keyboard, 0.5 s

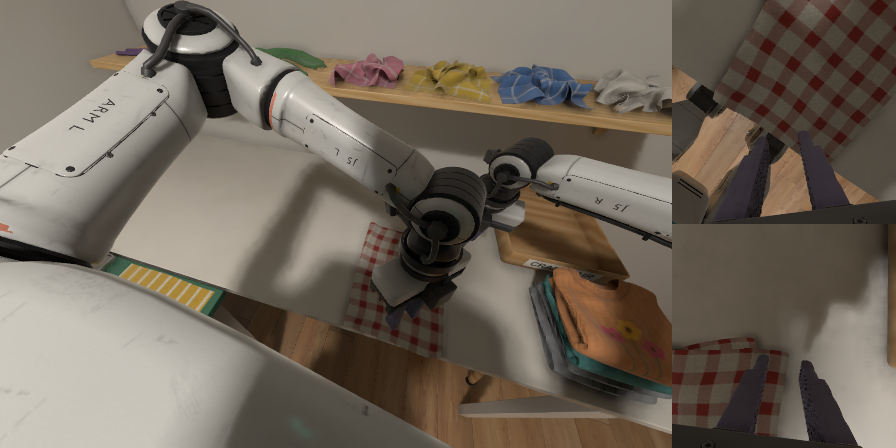R 295 451 341, 7 98 19, 91 2 -42, 35. L 119 415 139, 3 100 -8, 89 1 46, 32. Base. Head 24 49. Camera 1280, 0 76 65, 100 0 0

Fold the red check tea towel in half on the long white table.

R> d1 f5 w1 L> d34 f9 s20 i2 e19 j1 z4
